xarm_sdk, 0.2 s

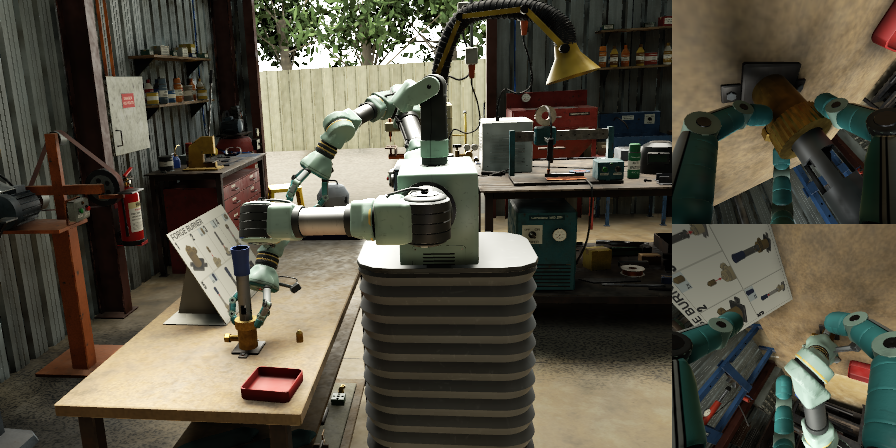R 414 -249 325, 52 17 -84, -62 75 -23, 81, tips 0 -49 147, 42 24 147, -42 24 147. L 494 30 65, 18 54 -82, -69 66 29, 49, tips 0 39 147, 18 -10 142, -31 -21 147. Base. Camera 23 1475 653, 16 -96 -22, -99 -15 -5
right.set_servo_cartesian([413.9, -248.9, 325.1, -164.5, 29.7, -132.4])
right.set_gripper_position(485)
right.move_thumb(0.0, -48.8, 146.7)
right.move_index(41.9, 24.2, 146.8)
right.move_middle(-41.9, 24.2, 146.8)
left.set_servo_cartesian([493.6, 30.4, 65.0, 160.6, 29.6, -143.8])
left.set_gripper_position(292)
left.move_thumb(0.0, 39.1, 146.6)
left.move_index(17.5, -10.2, 142.3)
left.move_middle(-31.2, -21.3, 146.6)
base.move(0.0, 0.0, 0.0)

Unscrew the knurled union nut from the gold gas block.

right.set_servo_cartesian([413.3, -249.2, 325.3, -164.6, 29.8, -132.4])
right.set_gripper_position(488)
right.move_thumb(0.0, -49.0, 146.8)
right.move_index(41.5, 24.5, 146.6)
right.move_middle(-41.5, 24.5, 146.6)
left.set_servo_cartesian([492.8, 28.6, 64.4, 160.5, 29.6, -144.0])
left.set_gripper_position(228)
left.move_thumb(0.0, 33.1, 145.6)
left.move_index(25.5, -14.2, 145.3)
left.move_middle(-27.2, -15.3, 145.6)
base.move(0.1, -0.2, 0.0)
